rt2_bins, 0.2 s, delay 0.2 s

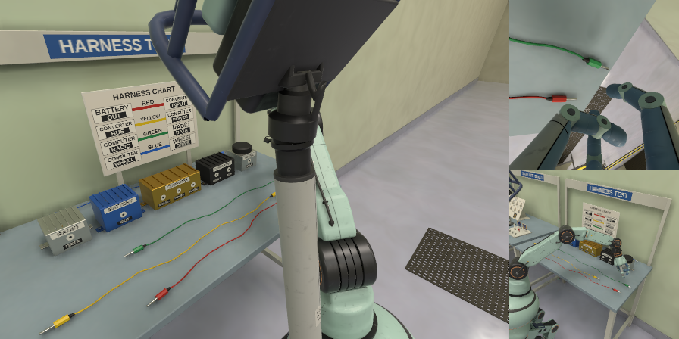R 482 -499 103, 0 -46 -89, -1 -89 46, 39, tips 0 28 102, 23 13 147, -23 13 147. Base. Camera -201 460 638, 61 -64 -46, -71 -70 2

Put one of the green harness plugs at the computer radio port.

0 136 122 112 128 128 128 186 128 128 128 128 128 128 128 128 128 128 128 128
